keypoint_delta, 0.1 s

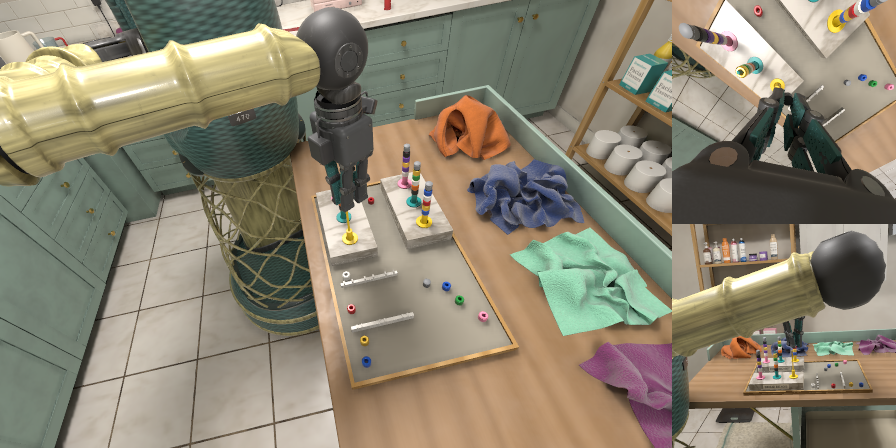R -20 392 413, 1 100 -1, 61 -2 -79, 12. Camera 1383, -8 75 66, 99 11 0

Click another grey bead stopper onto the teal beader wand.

R480494538504500491492501512
